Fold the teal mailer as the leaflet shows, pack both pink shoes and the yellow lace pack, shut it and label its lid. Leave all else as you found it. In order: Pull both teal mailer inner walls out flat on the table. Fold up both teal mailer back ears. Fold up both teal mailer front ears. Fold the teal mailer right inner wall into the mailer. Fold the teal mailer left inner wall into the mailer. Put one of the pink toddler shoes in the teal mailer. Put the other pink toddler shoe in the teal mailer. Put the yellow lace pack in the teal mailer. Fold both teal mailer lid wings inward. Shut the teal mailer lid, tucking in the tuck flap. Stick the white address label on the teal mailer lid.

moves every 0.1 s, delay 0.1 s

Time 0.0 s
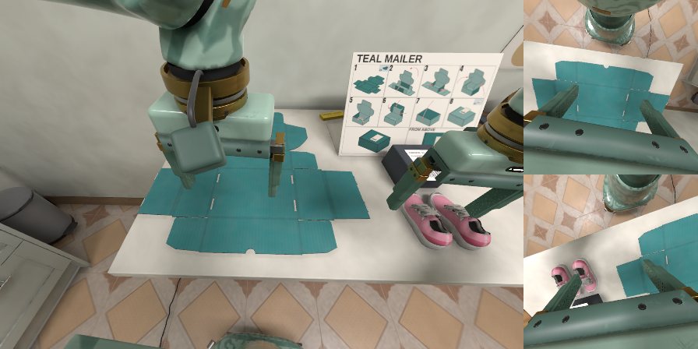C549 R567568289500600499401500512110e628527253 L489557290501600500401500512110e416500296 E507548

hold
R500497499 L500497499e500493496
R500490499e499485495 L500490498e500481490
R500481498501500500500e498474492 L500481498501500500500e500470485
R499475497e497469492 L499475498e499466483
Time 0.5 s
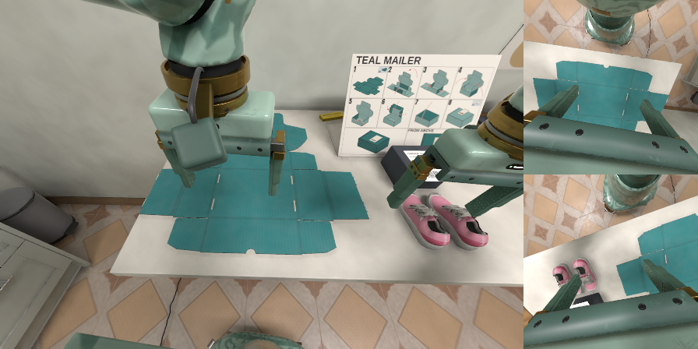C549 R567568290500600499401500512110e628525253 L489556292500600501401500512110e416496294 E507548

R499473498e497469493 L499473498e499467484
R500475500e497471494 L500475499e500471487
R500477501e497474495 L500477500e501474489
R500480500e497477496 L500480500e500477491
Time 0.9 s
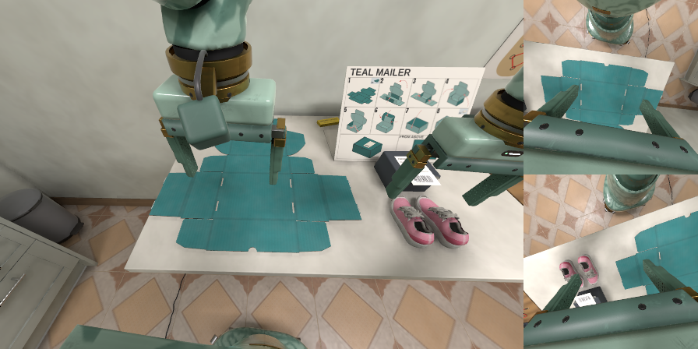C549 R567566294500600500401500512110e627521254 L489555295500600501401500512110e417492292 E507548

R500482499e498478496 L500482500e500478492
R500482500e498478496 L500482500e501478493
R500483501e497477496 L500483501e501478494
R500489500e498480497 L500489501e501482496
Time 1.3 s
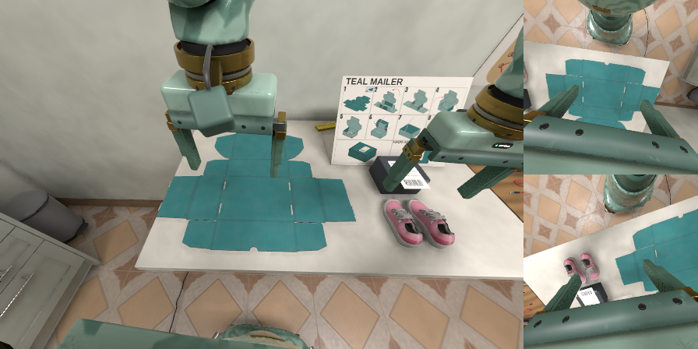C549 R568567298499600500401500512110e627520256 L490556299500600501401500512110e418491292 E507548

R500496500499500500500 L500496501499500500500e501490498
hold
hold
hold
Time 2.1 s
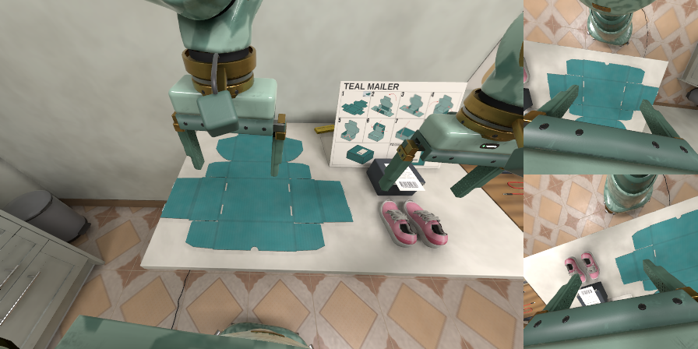C549 R568569298499600498401499512110e626520255 L490557300500600500401500512110e417491292 E507548

B460507521
B454508525
B458508523
B469506517
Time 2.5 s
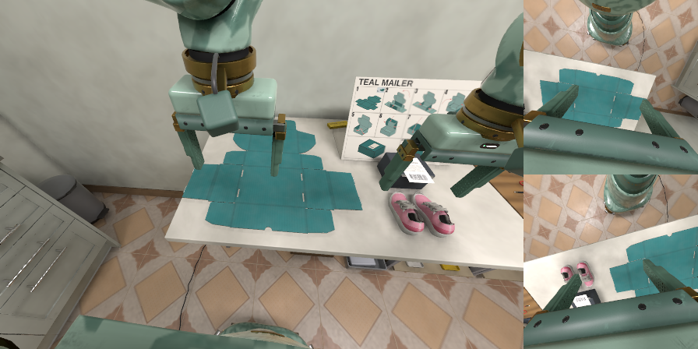C548 R568569299500600499401500512110e627520258 L490557301501600501401500512110e419491294 E507548

B484503509
hold
hold
hold
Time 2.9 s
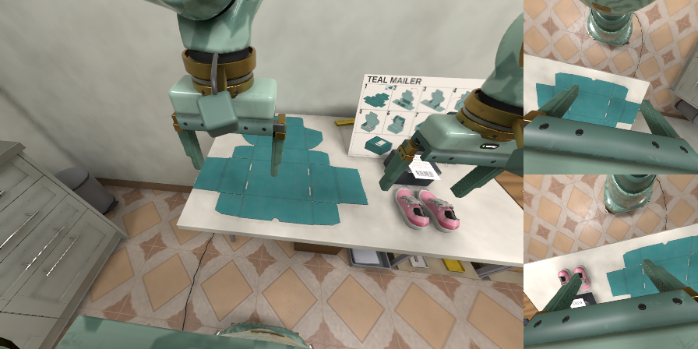C549 R568569298499600499401500512110e626520256 L490557300500600500401500512110e418491292 E507548

hold
hold
hold
L500500500
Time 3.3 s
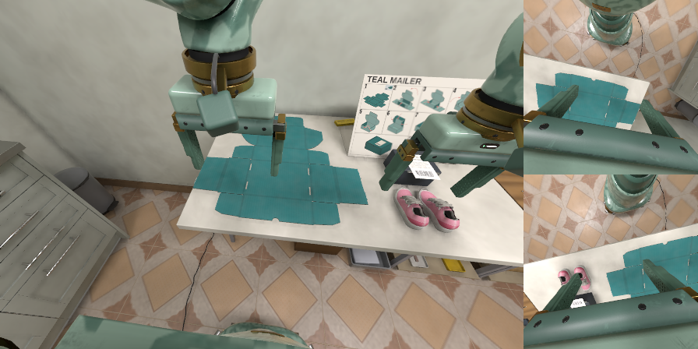C549 R568569299499600499401500512110e627520257 L490557300500600500401500512110e418491293 E507548

hold
hold
E496494
E486478
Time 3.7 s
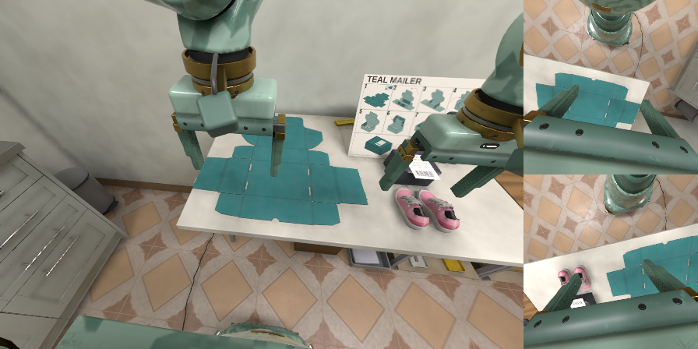C548 R568569299499600499401500511110e626520257 L490557300500600500401500512110e418491293 E507548

E475460
E472456
E479468
hold
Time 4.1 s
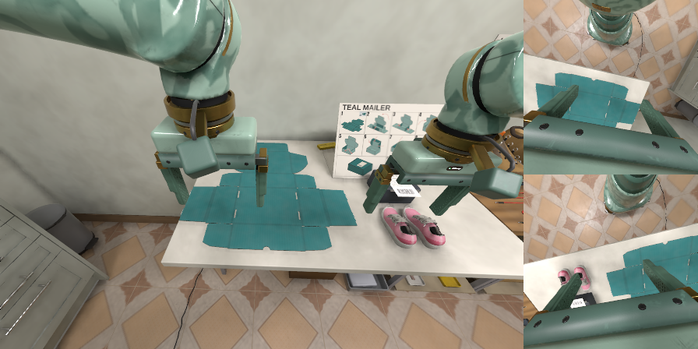C539 R561572304500600499400500501110e623524268 L483561298500600500400500502110e412495283 E501539

hold
hold
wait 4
L500500501
L501501504502501499500
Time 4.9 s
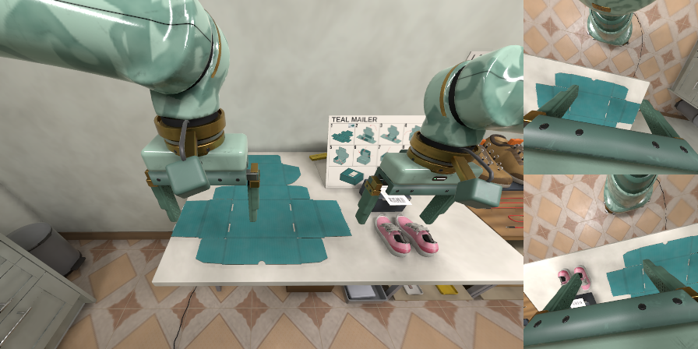C538 R559573305500600499400500500110e622524270 L482561297500600500400500501110e411495281 E500538

L503501509503501498500
L504502513504502497500e500501501
L505502518506503497500e500501501
L505503522508504496500e499503502
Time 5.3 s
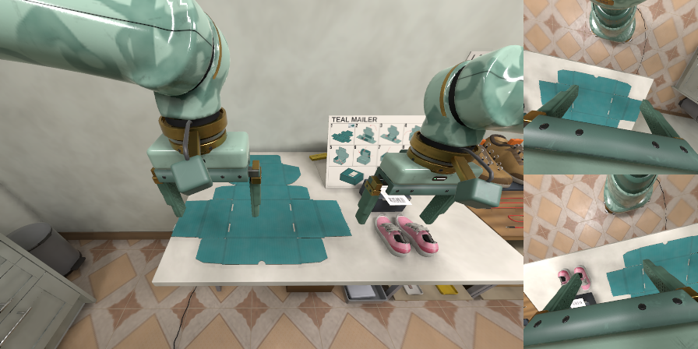C538 R559573305500600499400500500110e623524270 L483562302503600505400503503110e411496282 E500538

L506503527510505495500e498505503
L507503531511506495500e499504503
L507502535513506495500e498506504
L508501539515508494500e497508505
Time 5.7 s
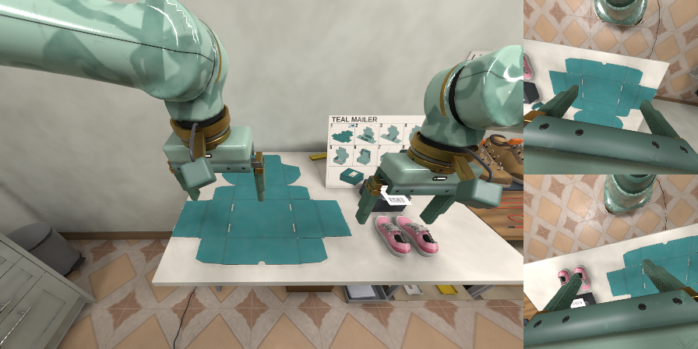C538 R559573305500600499400500500110e623524270 L486563314511598519401509512110e411498284 E500538

L508500542517510495500e497508505
L507499545519511496500e497508505
L506497546520513497500e497508505
L506495547522515498500e496509505
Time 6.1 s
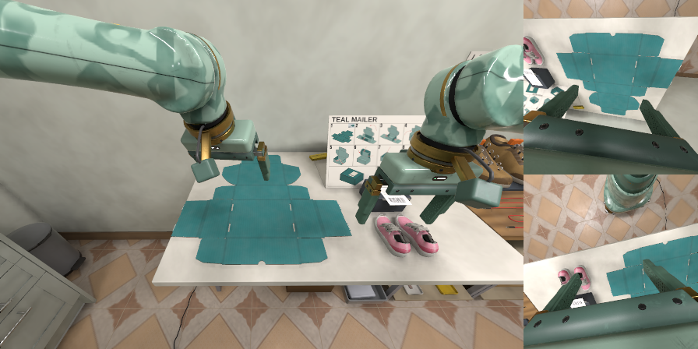C538 R559573305500600499400500500110e622524270 L490563332522589539405510529110e410502286 E500538

L506494547524516499500e496510505
L505493546525518501500e496511505
L505492544527520503500e495512505
L505491540528521506500e496513506
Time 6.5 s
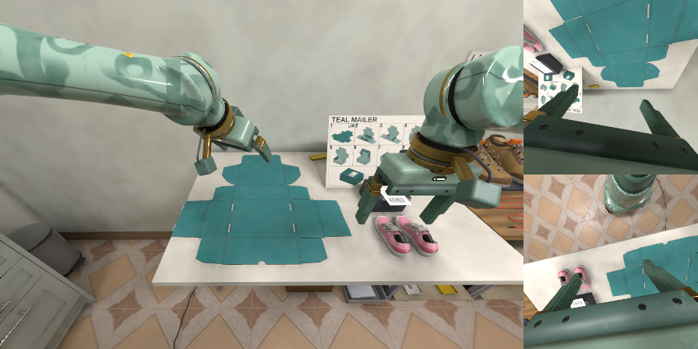C538 R559573305500600499400500500110e622524270 L492561352534572560416496554110e409506289 E500538

L505493535528523509500e496513506
L505494530529524511500e496514506
L506497525529526513500e497514506
L507499519530527516500e496516506
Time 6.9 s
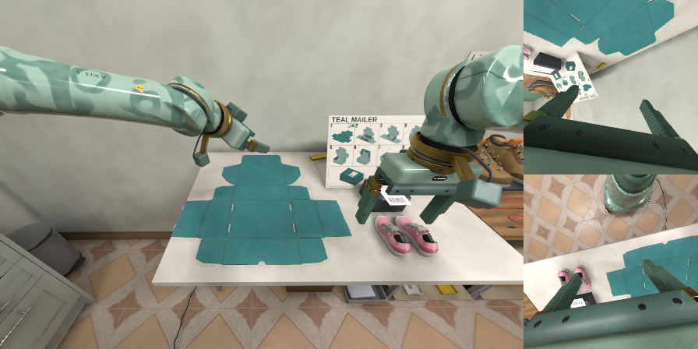C538 R559573305500600499400500500110e622524270 L495559366549551571441460570110e408511291 E500538

L509498513531528519500e497515506
L511498508532529521500e496515505
L512498504533529523500e497515505
L511503500534528524500e497516505
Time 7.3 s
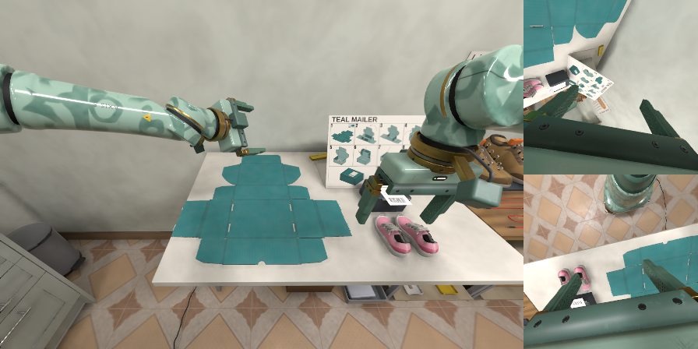C538 R559573305500600499400500500110e622524270 L499558371566536566487419557110e407517294 E500538

L508507498533528525500
L505513496532528527500
L501520495531527528500
L497527495530526529500
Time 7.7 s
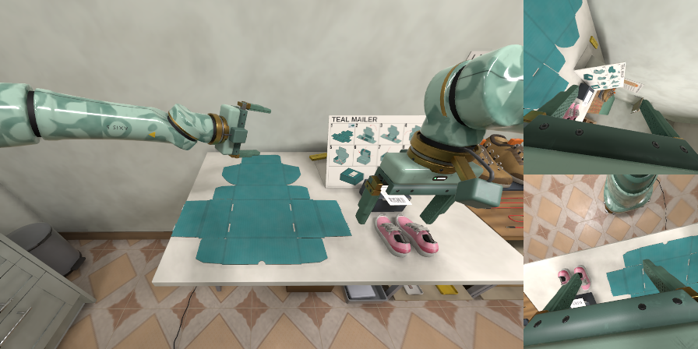C538 R559573305500600499400500500110e623524270 L502563370578534552536407507110e407523296 E500538

L491532497528525530500e499513505
Re500500500 L486535498526524531500e500514504
L481538500524523532500e500513503
L476539502522523532500e501512503
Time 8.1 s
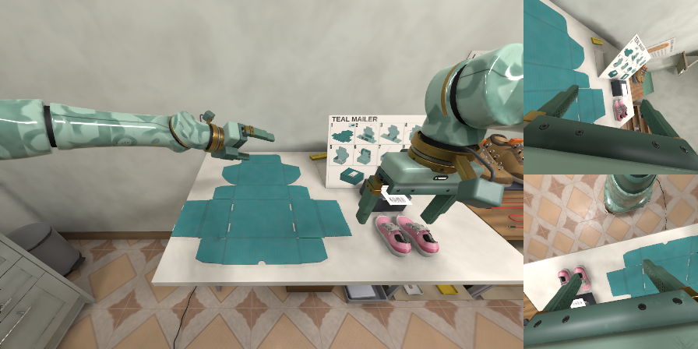C538 R559572304500600499400500500110e622524270 L498577369576550541564439454110e407528297 E500538

L471540503520522532500e500511502
L468538506518520531500e501509502
L465536507515518530500e501510502
L463533508513517529500e501510502
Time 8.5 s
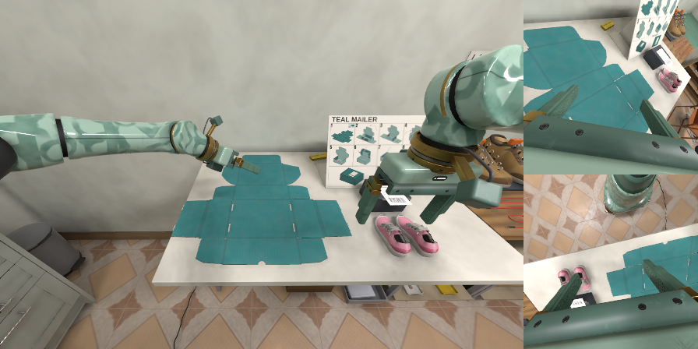C538 R559572304500600499400500500110e623524270 L485594371561571536561488422110e407534298 E500538

L461529509512516529500e501510502
L461526510510514528500e502509502
L462521510508512526500e502506501
L463518509507511524500e501506501
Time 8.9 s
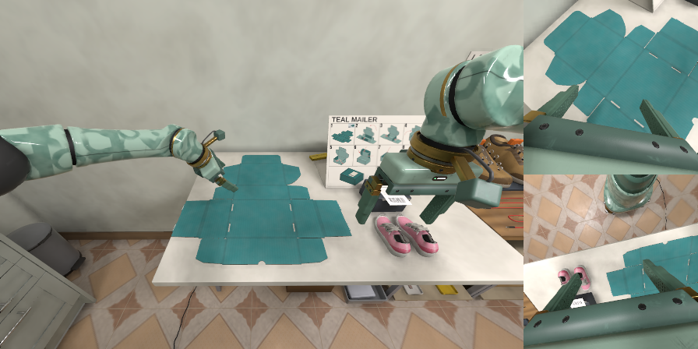C538 R559573305500600499400500500110e623524270 L468606376537585538539523411110e407538299 E500538

L465515508506510522500e501505501
L468512507504509520500e501506501
L472508507503507517500e501504500
L475507506503505515500e501503500
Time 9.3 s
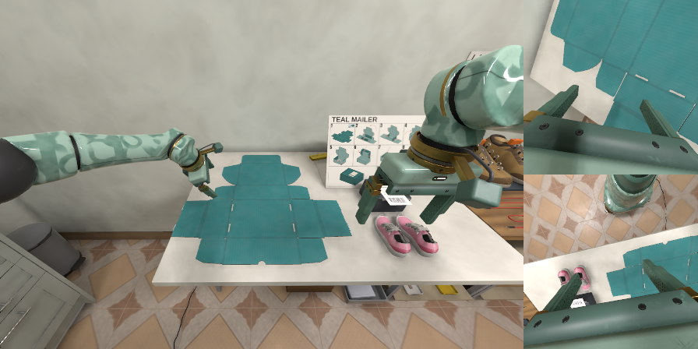C538 R559573304500600499400500500110e623524270 L454612380515590541516539409110e407540299 E500538

L479504504502504513500e500505500
L483503503501504511500
L487502503501503508500
L492501502501501505500
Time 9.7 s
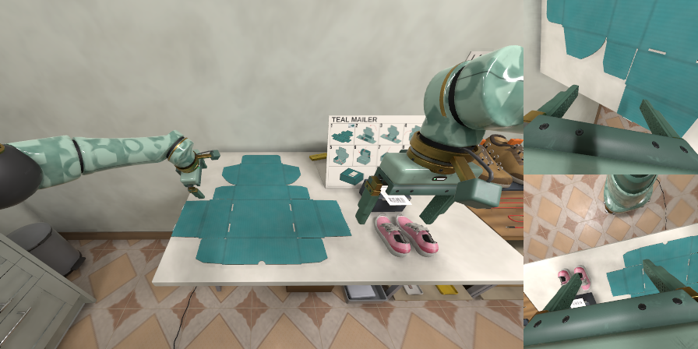C538 R559573305500600499400500500110e623524270 L445615382502590543503543410110e408542299 E500538

L496500500
hold
L499499499500500500500
hold
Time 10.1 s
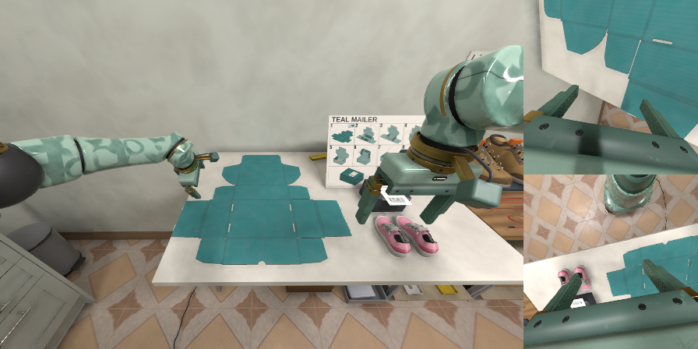C538 R559573305500600499400500500110e623524270 L444615382500590544501544410110e408541299 E500538

hold
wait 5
R499500501
R498501503502499501500
R497501505503499502500
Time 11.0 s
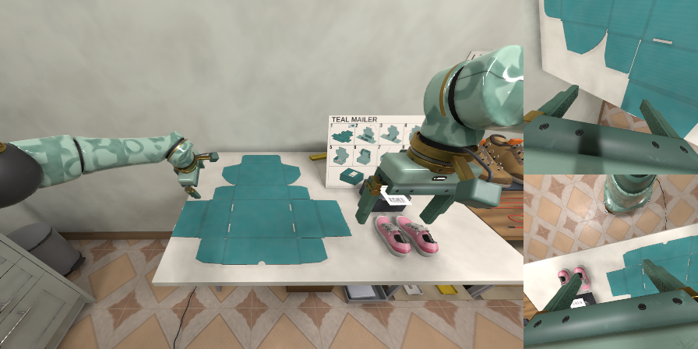C538 R559573305499600499400499500110e622524270 L443615382500590544501544410110e408541299 E500538

R495501508505499503500e501501499
R493502512506498504500e501500499
R492502515508497505500e502501498 L500499499
R491501517510496505500e501504500
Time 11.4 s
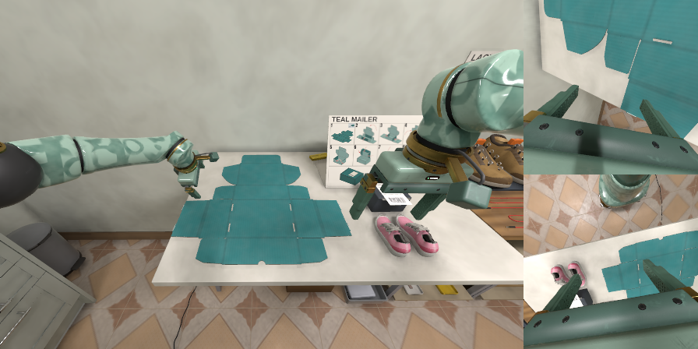C538 R557574309495600506400495497110e623525270 L443615382500590544501544410110e408541299 E500538

R490501520511495506500e501504500
R488500524513494507500e501505500
R486498527516493507500e502504499
R485495529518491507500e502505499
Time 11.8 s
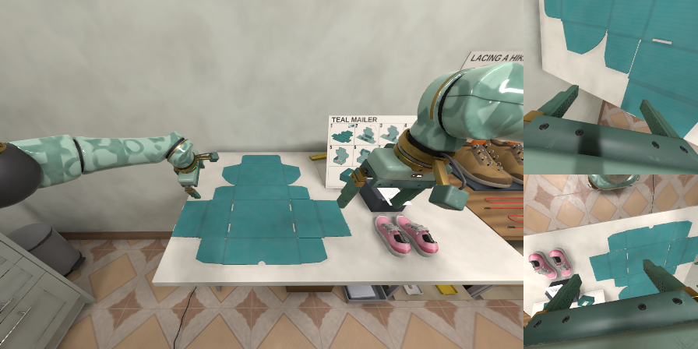C538 R552574319485596522402487488110e623526270 L444615382500590544501544410110e408541299 E500538

R484492531521489507500e502504498
R482489532523487506500e503507499
R481484532525485505500e503507499
R479479532528483505500e502506499
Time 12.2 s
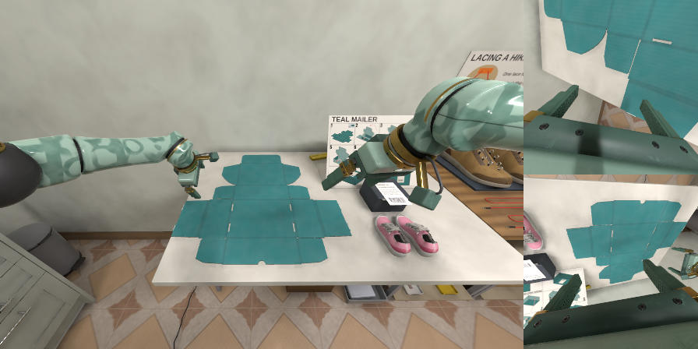C538 R545571332471584546407486467110e623529270 L443615382500590544501544410110e408541299 E500538

R478475528531481504500e502506498
R477471523533479502500e503508498
R475468518535477500500e503510499
R474465510537476498500e503510499
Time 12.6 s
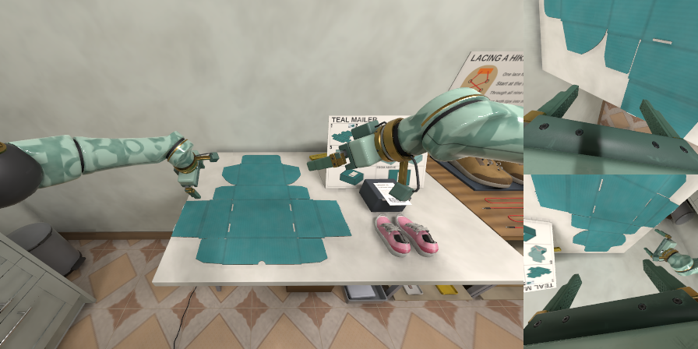C538 R535560344451557566421504439110e624532270 L444615382500590544501544410110e408541299 E500538

R472465501539475497500e504508498
R471466491541473495500e504507498
R471469480542472493500e503509497 Le499501499
R472475469543471491500
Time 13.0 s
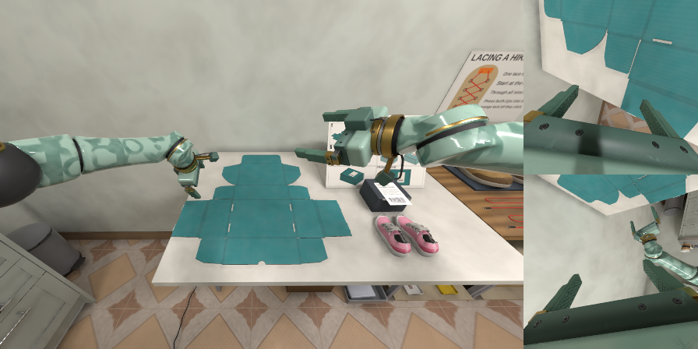C538 R524546343428522566449548428110e625534269 L443614382500590544501544410110e407541299 E500538

R474482460544470490500
R478493452544469490500
R482503447543468489500
R487515446542469487500e500507500
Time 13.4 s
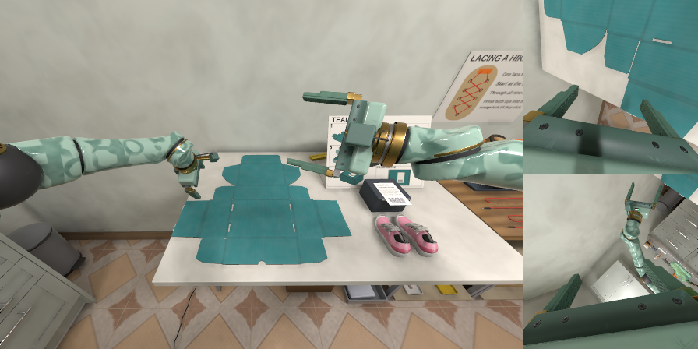C538 R513541326406501535486590460110e626537268 L444615382500590544501544410110e408542299 E500538

R492524452540471486500e500509502
R497533464538475484500e496507506
R500538479536479482500e494504509
R503543492535482481500e494501510
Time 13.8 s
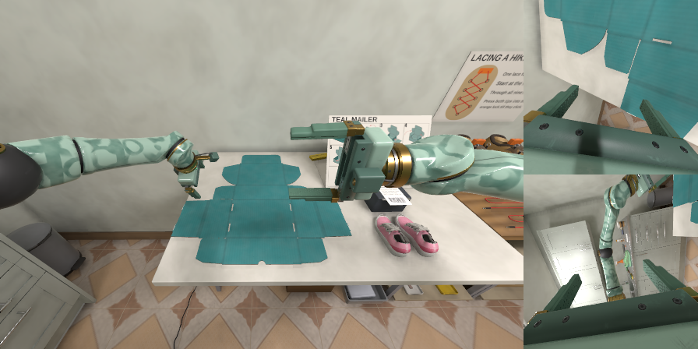C538 R511552309401513500513598516110e625540270 L443615382500590544501544410110e407542299 E500538

R507546502533483479500e491500513
R510546508531484478500e491500513
R514545513530486478500e492501511
R517544517528487478500e491499511
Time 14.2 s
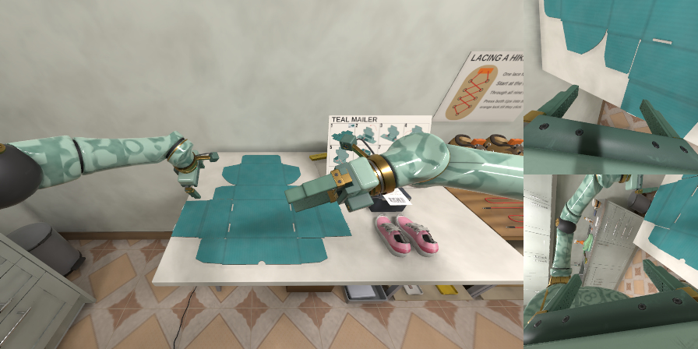C538 R514571310411544490528571564110e622541275 L444615382500590544501544410110e407542299 E500538

R521542522526487477500e491500511
R524539525524488477500e492501510
R526535528523489477500e493501509
R527530530522490477500e492500509
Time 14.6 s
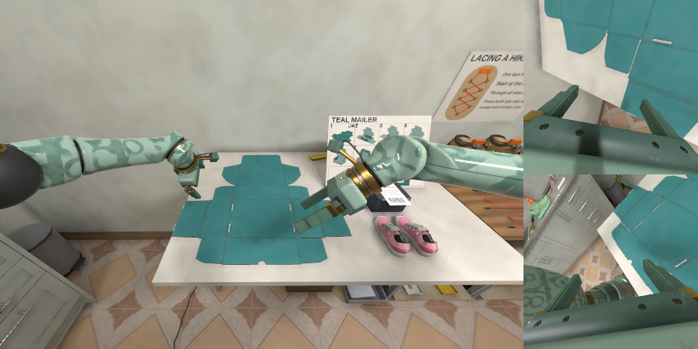C538 R523589320431573497530532590110e619541279 L444615382500590544501544410110e407542299 E500538

R527525531520492477500e493500508
R527520530518493478500e491501509
R527516530517493479500e492501508
R526512530516494480500e492500508
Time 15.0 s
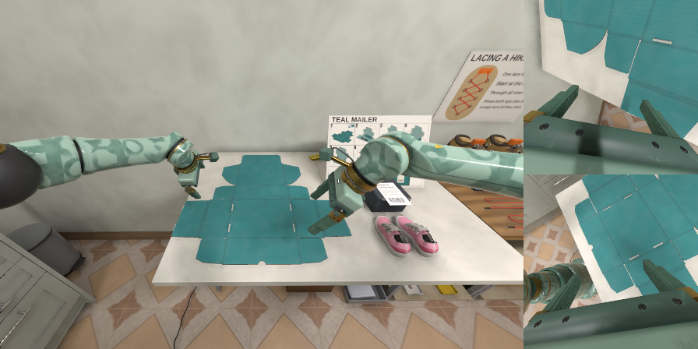C538 R535600333457589513522496597110e616542283 L444615382500590544501544410110e408542299 E500538

R525508528514496482500e493501507
R523504526513497483500e495501505
R521502524511497485500e495501505
R519500521510497487500e496501504
